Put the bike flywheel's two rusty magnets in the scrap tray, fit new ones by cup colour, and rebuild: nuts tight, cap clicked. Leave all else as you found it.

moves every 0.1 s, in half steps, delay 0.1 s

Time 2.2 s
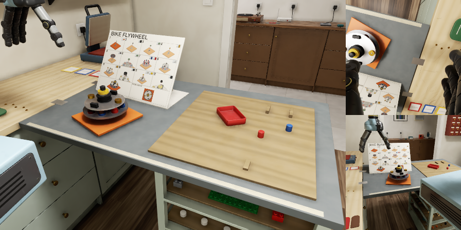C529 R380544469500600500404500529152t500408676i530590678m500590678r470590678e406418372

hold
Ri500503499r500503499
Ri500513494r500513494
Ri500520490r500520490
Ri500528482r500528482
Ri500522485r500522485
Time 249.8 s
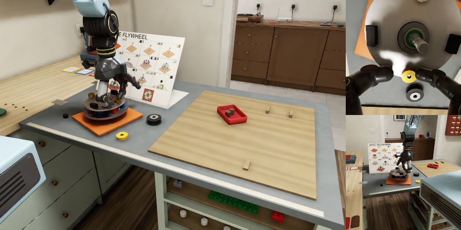C529 R445599457502600506537494593036t500472658i530624657m500531661r470625657e423433392

R482500569
R443500566
R439498520t500501500
R466498466t500505499
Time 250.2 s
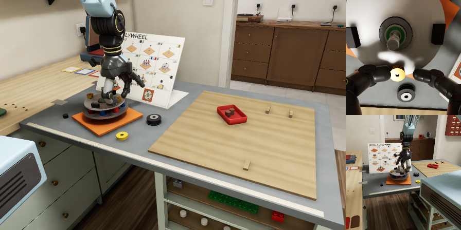C529 R444599466501600505538495593035t500468659i530624657m500526660r470625657e423437396

R518500428
R557498434t500501500
R560502484
R535502536
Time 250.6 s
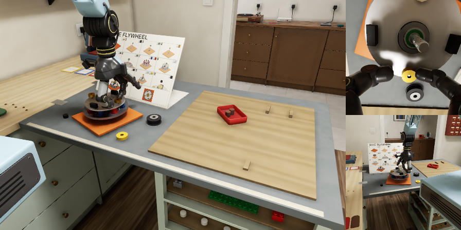C529 R445599457502600506537494593035t500472658i530624657m500531661r470625657e423433392

R482500569
R443500566
R440498519
R465500467t500505498
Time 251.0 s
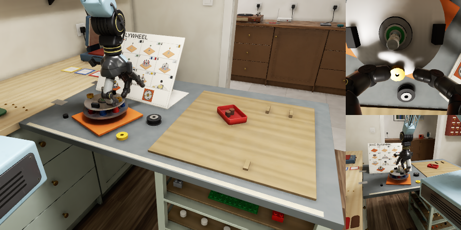C529 R444599466501600505538495593035t500467659i530624657m500526660r470625657e423437396

R516500429
R557498434
R561502483
R537502535
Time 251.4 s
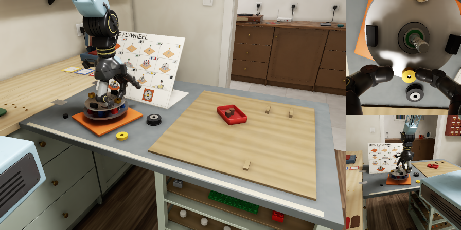C529 R445599457502600506537494593036t500472658i530624657m500531661r470625657e424433392

R482498569
R443500566
R439498520t500501500
R465500467t500505499
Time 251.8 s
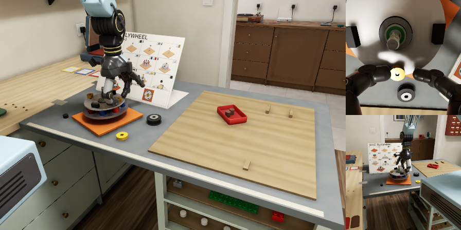C529 R444599466501600505538495593035t500468659i530624657m500526660r470625657e423437396

R516500429
R557498434t500501500
R561500483
R537502535
